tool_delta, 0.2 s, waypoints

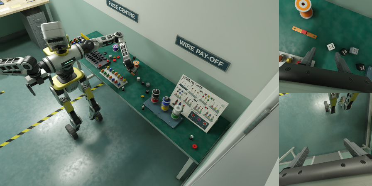R -564 879 752, 0 100 0, 71 0 71, 110. L 3 1199 1259, 27 91 32, 77 0 -64, 60. Base. Camera 1315, 3 77 64, 100 -4 0

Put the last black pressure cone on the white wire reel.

R502499500500500500500 L501499499500500500500 B391500499
